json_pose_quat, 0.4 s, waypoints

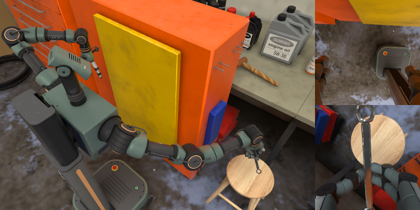R 597 -650 722, 27 -19 -95, -60 73 -32, 7, tips 0 -11 144, 12 12 146, -12 12 146. L 329 342 966, 0 0 -100, 0 -100 0, 126, tips 0 75 145, 12 -74 147, -12 -74 147. Camera -198 -701 1844, 48 46 -74, 66 -75 -4
{"right": {"position": [0.597, -0.650, 0.722], "rotation": [0.094, -0.340, 0.926, -0.136], "gripper": 0.007, "thumb": [0.000, -0.011, 0.144], "index": [0.012, 0.012, 0.146], "middle": [-0.012, 0.012, 0.146]}, "left": {"position": [0.329, 0.342, 0.966], "rotation": [0.000, -1.000, 0.000, 0.001], "gripper": 0.126, "thumb": [0.000, 0.075, 0.145], "index": [0.012, -0.074, 0.147], "middle": [-0.012, -0.074, 0.147]}}

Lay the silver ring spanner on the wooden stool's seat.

{"right": {"position": [0.598, -0.650, 0.620], "gripper": 0.000, "thumb": [0.000, 0.015, 0.130], "index": [0.012, -0.013, 0.132], "middle": [-0.012, -0.013, 0.132]}, "left": {"position": [0.330, 0.342, 0.864], "rotation": [0.000, -1.000, 0.000, 0.000]}}
